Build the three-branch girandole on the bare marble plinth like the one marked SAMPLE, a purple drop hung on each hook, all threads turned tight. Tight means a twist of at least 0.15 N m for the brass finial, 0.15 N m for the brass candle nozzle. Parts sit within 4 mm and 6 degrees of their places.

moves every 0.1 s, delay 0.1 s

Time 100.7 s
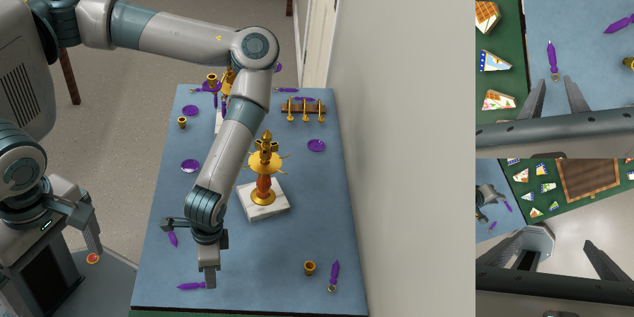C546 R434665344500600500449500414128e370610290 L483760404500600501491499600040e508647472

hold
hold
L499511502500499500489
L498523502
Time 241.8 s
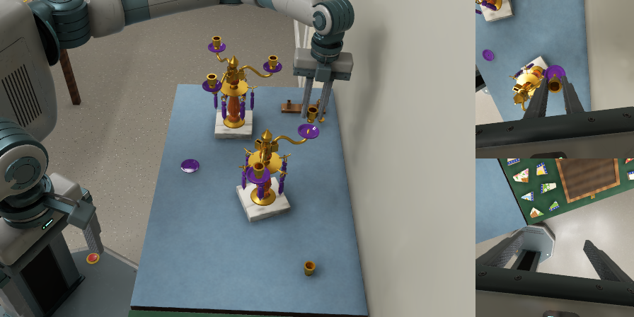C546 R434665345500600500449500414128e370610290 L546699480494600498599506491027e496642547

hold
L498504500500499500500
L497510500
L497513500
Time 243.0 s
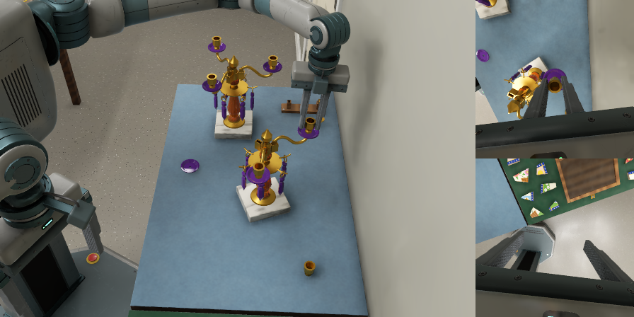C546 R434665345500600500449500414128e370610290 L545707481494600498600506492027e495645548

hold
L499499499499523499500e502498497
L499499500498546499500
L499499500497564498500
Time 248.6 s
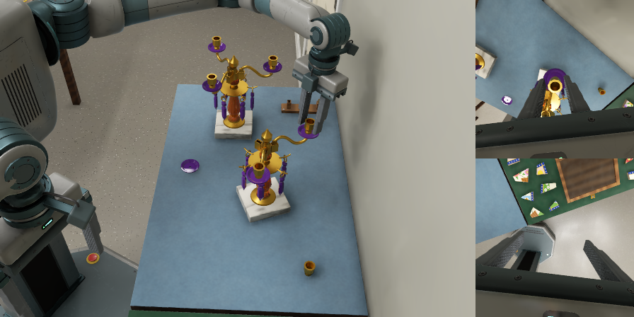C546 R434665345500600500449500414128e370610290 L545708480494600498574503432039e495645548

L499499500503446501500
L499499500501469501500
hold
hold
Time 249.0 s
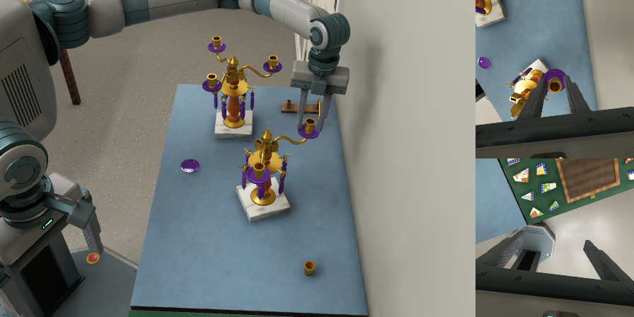C546 R434665345500600500449500414128e370610290 L545708481494600498598506484039e495645548

hold
hold
L498498500499524499483e502498497
L498498500497548498500
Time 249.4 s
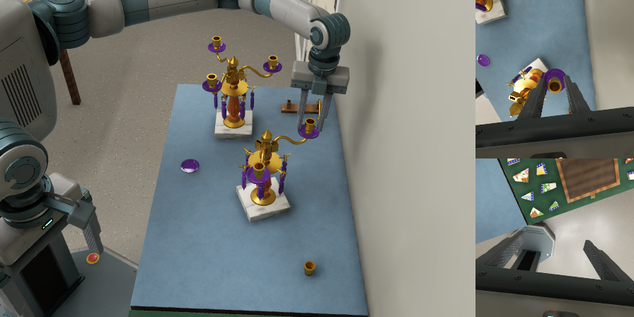C546 R434665345500600500449500414128e370610290 L545708480494600498599506484039e495646548

L499498499496567498500
L498499500496573498500
L498499500496575498494e502500497
L498499500496575498500
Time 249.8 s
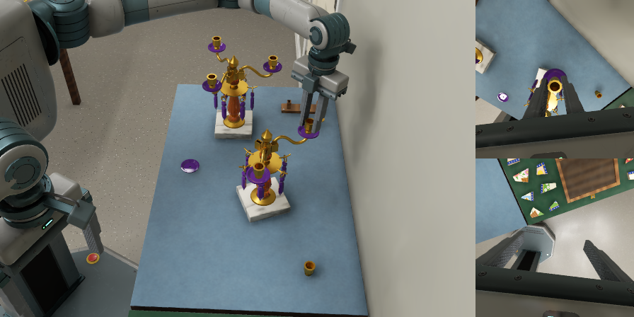C546 R434665345500600500449500414128e370610290 L546708480495600498564502423028e495645548

L498499500496576498500
L498499500496576498500e503497496
L498499500497576498500
L498499500497575498500
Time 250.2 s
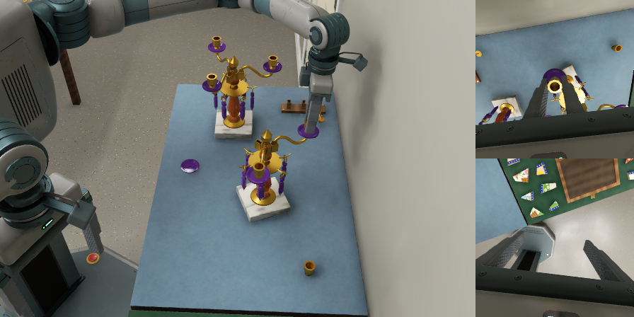C546 R434665345500600500449500414128e370610290 L545708480495600497483497401028e495645548

L498499500496575498500
L498499500496575498500
L499499500496576499500
L499498500496576498500e502498497
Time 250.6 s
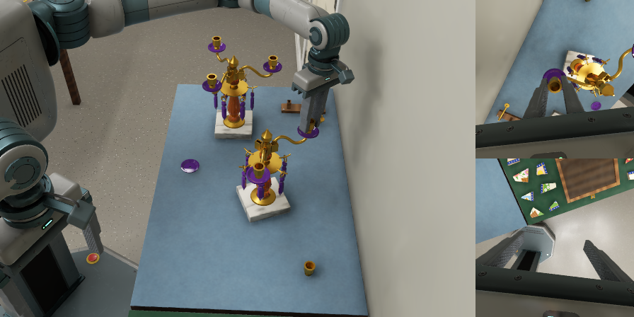C546 R434665345500600500449500414128e370610290 L545708480495600498415494448028e495645548

L499498500496576498500
L499498500496575498500
L499498500496575498500
L499498500496575498500
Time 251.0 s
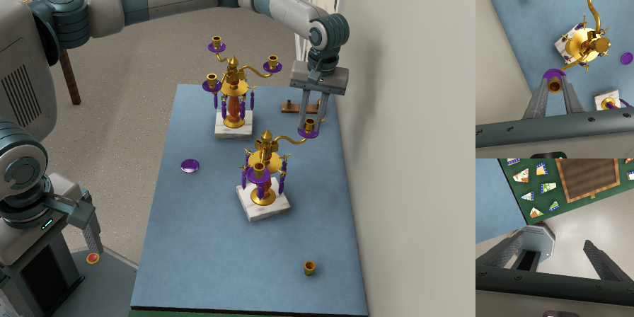C546 R434665345500600500449500414128e370610290 L545708480495600498405495531028e495645548

L499498500496576498500
L499498500496576498500e502498497
L500498500496576498500
L500498501496575498500
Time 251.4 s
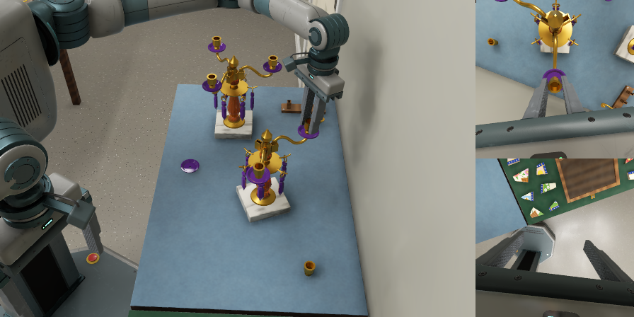C546 R434665345500600500449500414128e370610290 L545708480494600498462500593028e495645548

L500498501496575498500
L500498501496572498500
L500498500497552499500
L500498500499529499500
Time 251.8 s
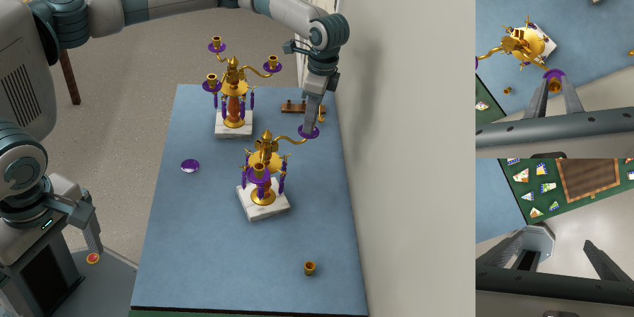C546 R434665344500600500449500414128e370610290 L545708480494600498543505590028e495645548

hold
hold
hold
hold
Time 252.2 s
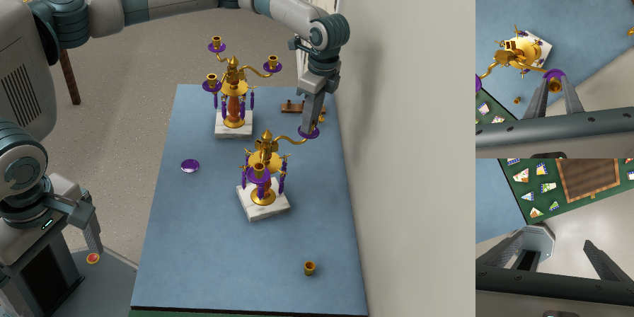C546 R434665344500600500449500414128e370610290 L545708480494600498557505582028e495645548

L500498500501476500512e502497497
L500498500503452501500
L499498500504432501500
L498499500504426501500
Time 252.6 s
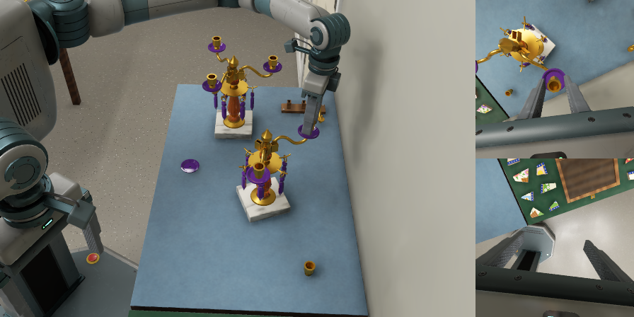C546 R434665345500600500449500414128e370610290 L546708480494600498530504595040e495644548

L498499500504425501500e500500500
L498499500504425502500
L499499500504425502500
L499499500504424502500
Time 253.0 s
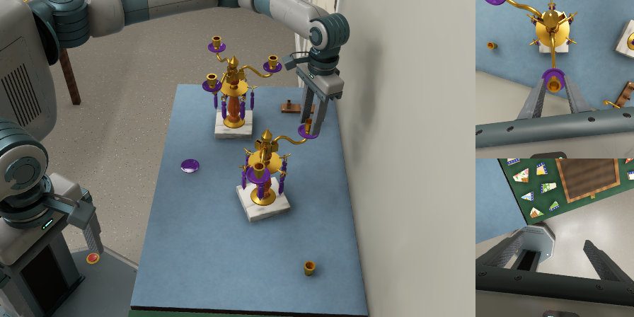C546 R434665345500600500449500414128e370610290 L545708480494600498448499585040e495645548

L499499500505424502500e501500498
L498499500505424502500
L499498500505425502500
L499498500504425501500
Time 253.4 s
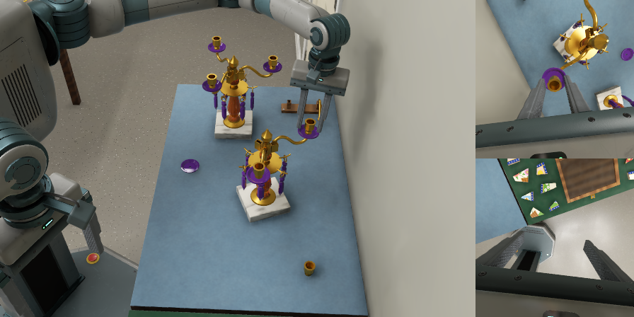C546 R434665345500600500449500414128e370610290 L545708480494600498401494516040e495645548

L499499500504425501500e502500497
L498499500504424501500
L498499500504424502500
L498499500504424502500
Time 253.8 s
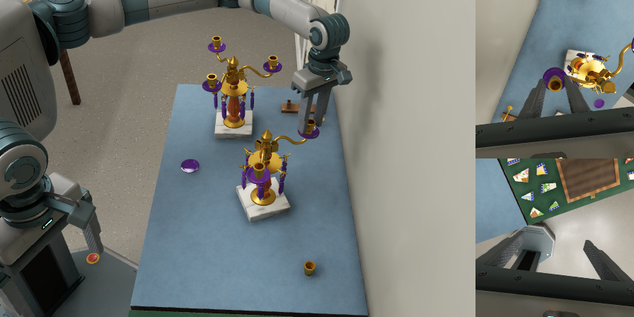C546 R434665345500600500449500414128e370610290 L545708480495600498424495436040e495645548

L499499500504425502500e501500498
L499499499504425502500
L499498499504425502500
L498498499504425502500
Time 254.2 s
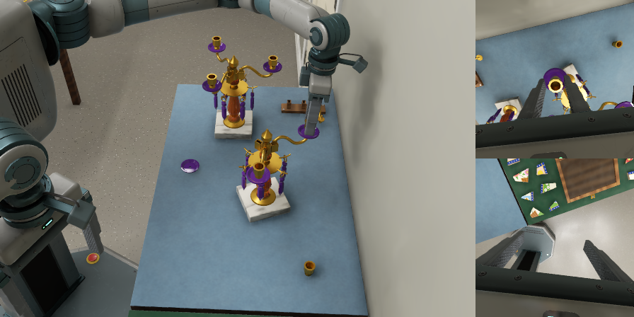C546 R434665345500600500449500414128e370610290 L545708480494600498499498400040e495645548

L498498500504424502500e502500497
L498499500504424502500
L499499500504424501500
L499499500504429501500
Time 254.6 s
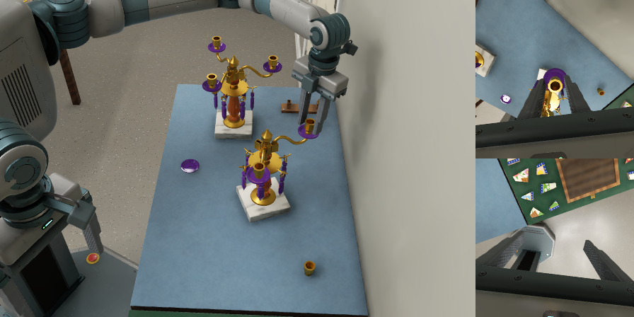C546 R434665345500600500449500414128e370610290 L545708480494600498575503434040e495645548

L499499500503449501500
L498499500502472501500
hold
L499498500500497500500
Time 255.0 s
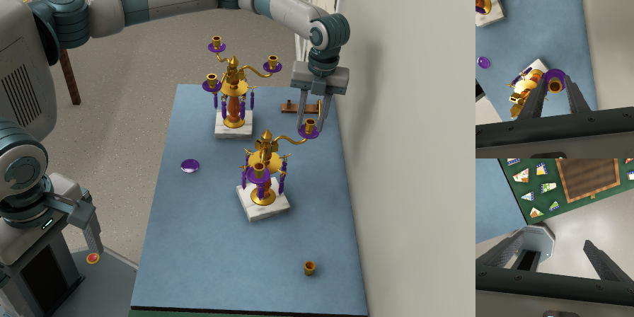C546 R434665345500600500449500414128e370610290 L545708480494600498598505483040e495646548

L499498500
hold
L499499500499513499483e502498497
L499499499498536499500
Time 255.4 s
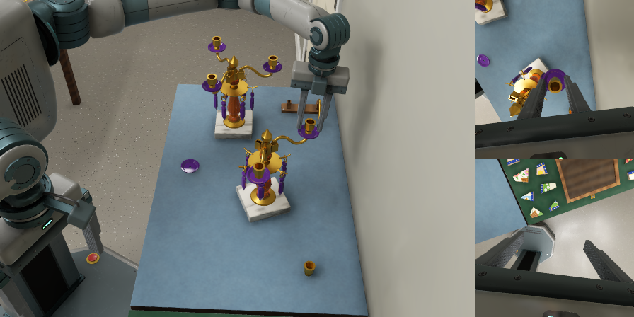C546 R434665345500600500449500414128e370610290 L545708480494600498599505484040e495646548

L499499499497557498500
L498499500496569498500
L498499500496574498500e502500497
L498499500496575499494
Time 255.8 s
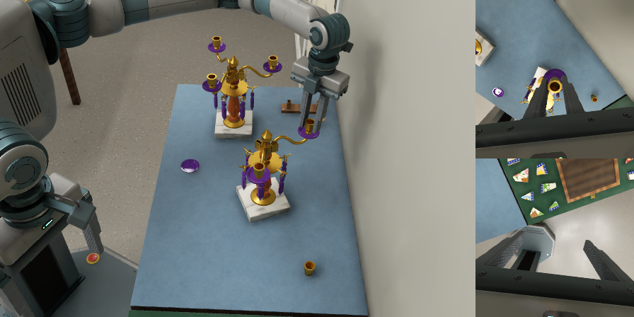C546 R434665345500600500449500414128e370610290 L546708480495600498572502430028e495645548

L498499500496576498500
L498499500496576498500e502500497
L498499500496576498500
L498499500496575498500
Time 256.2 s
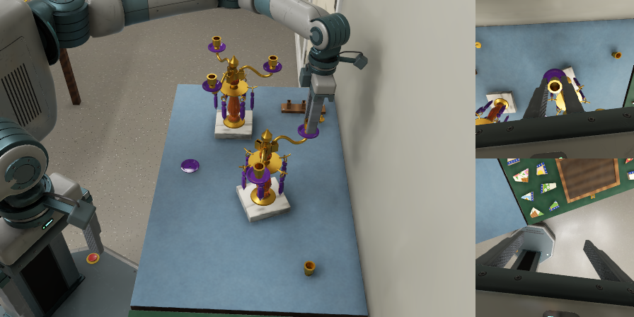C546 R434665345500600500449500414128e370610290 L546708480494600497494497400028e495645548

L498499500496575498500e502499497
L498499500496575498500
L498499500496576498500
L498499500496576498500
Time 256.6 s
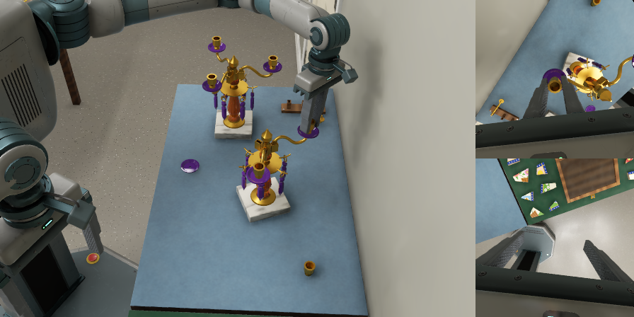C546 R434665345500600500449500414128e370610290 L545708480494600497421494439028e495645548

L499499500496576498500e502498497
L499499500496575498500
L499498500496575498500
L499498501496575498500
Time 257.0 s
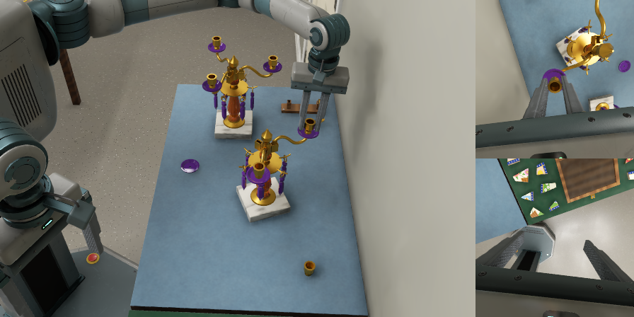C546 R434665345500600500449500414128e370610290 L545708480494600498402495521028e495645548

L499498501496576498500
L500498501496576498500
L500498500496576498500e501499498
L500498500496575498500
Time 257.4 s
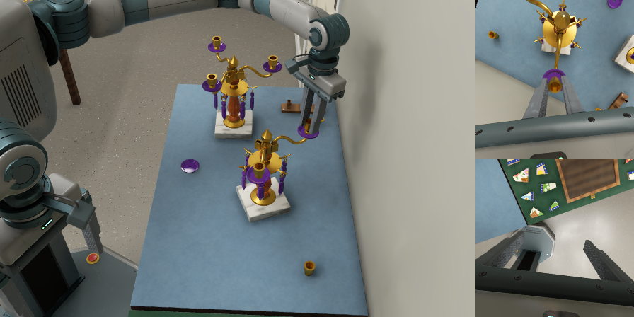C546 R434665344500600500449500414128e370610290 L545708480494600498452499588028e495645548

L500498500496575498500
L500498501496575498500
L500499501496563498500
L500499501498540499500
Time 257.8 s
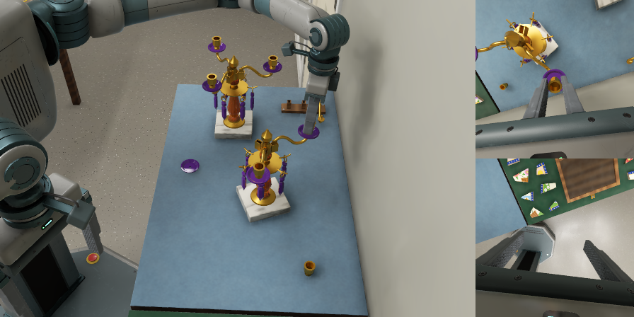C546 R434665344500600500449500414128e370610290 L545708480494600498535504594028e495645548

hold
hold
L500498500
L500498500500500499500
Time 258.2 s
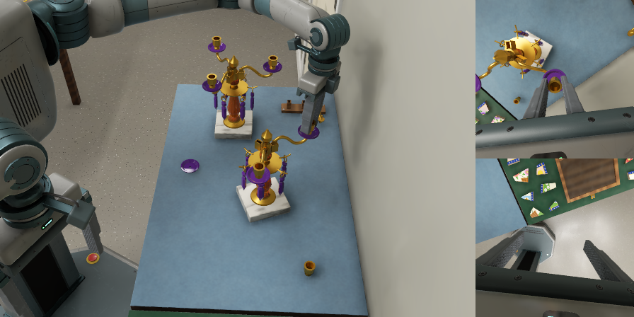C546 R434665345500600500449500414128e370610290 L545708480494600498557505582028e495645548

hold
hold
L500498500501476500512e501496499
L500498500503453501500
L500498500504435501500
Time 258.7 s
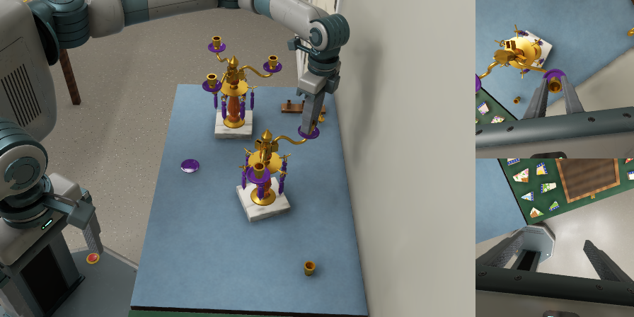C546 R434665345500600500449500414128e370610290 L545708480494600498554505584028e495645548

L498499500504429501500
L498499500504427501500
L498499500504427502500
L499499500504427502500e501499498
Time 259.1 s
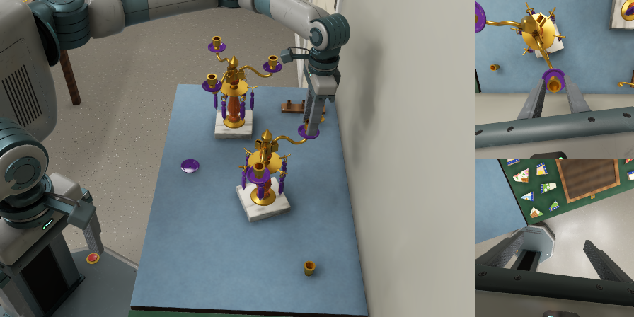C546 R434665345500600500449500414128e370610290 L545708480494600498480501598040e495645548

L499499500504427502500
L499499500504427501500
L498499500504427501500
L498498500504427502500
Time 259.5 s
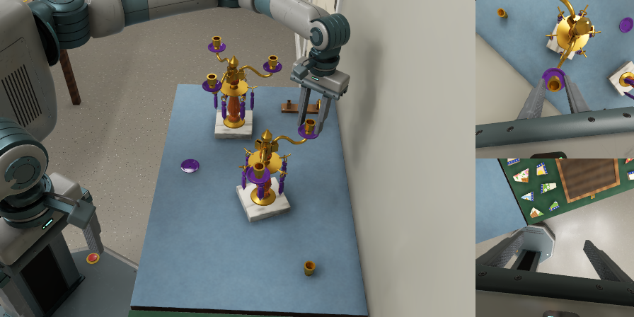C546 R434665345500600500449500414128e370610290 L545708480494600498414496551040e495645548

L498498500504426502500e502498497
L499498500504426502500
L499499500504427502500
L499499500504427502500
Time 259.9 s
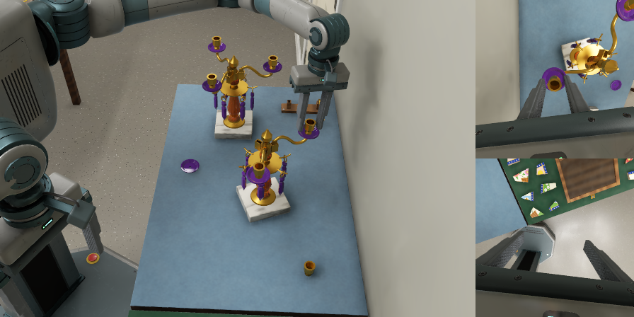C546 R434665345500600500449500414128e370610290 L545708480494600498405494470040e495645548

L499499500504427502500
L499499499504427502500
L498499499504427502500e502498497
L498499500504427502500
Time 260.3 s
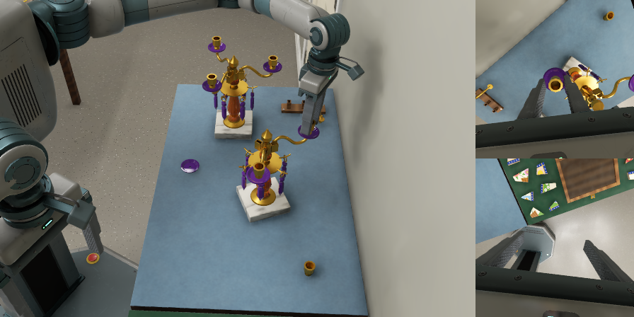C546 R434665345500600500449500414128e370610290 L545708480494600498458495409040e495645548

L498498500504427502500
L499498500504427502500
L499499500504427502500
L499499500505427501500
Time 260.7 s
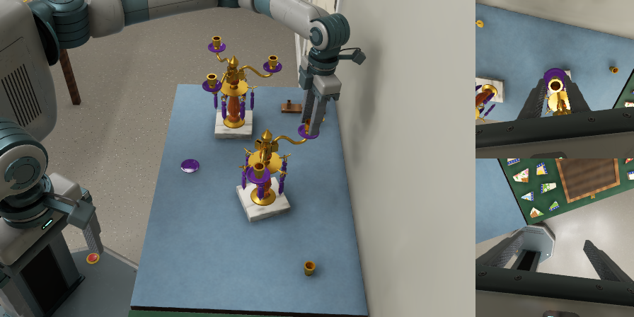C546 R434665345500600500449500414128e370610290 L545708480494600498539500408040e495645548

L498499500504430501500
L498498499503450501500e502498497
L498498500501472501500
L499498500
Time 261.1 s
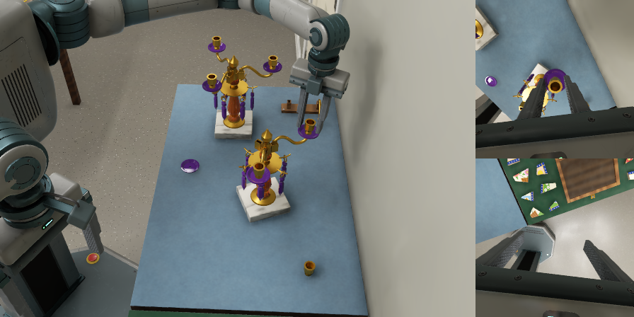C546 R434665345500600500449500414128e370610290 L545708480494600498592504461040e495645548

L499499500
hold
hold
L499499500499524499479
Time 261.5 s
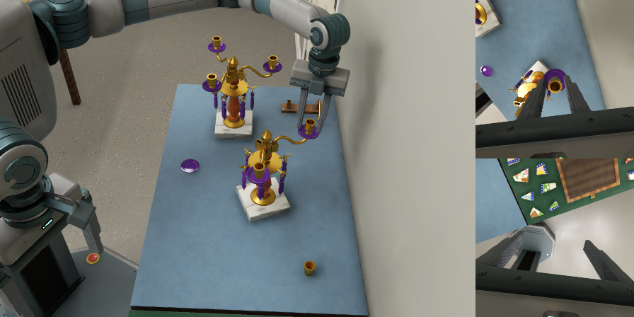C546 R434665345500600500449500414128e370610290 L545708480494600498595505470040e495645548

L498499500498548498500
L498499500496567498500
L498499500496573498500
L498499500496575498500e502499497
